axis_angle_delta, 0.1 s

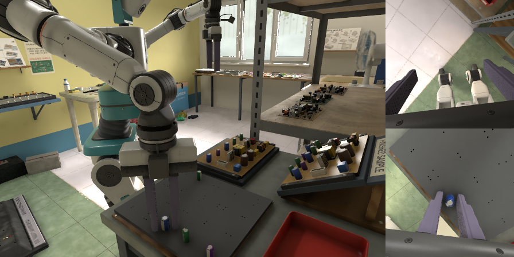R 165 -662 892, -1 0 -100, 100 -6 -1, 27. L 439 39 1119, 0 0 -100, 0 -100 0, 128. Base. Camera 170 -1041 1217, 14 93 -34, 99 -16 -4

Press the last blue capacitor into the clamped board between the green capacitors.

right position: 0.0 0.0 0.0; gripper: 0.0
left position: 0.0 0.0 0.0
base: 0.0 0.0 0.0
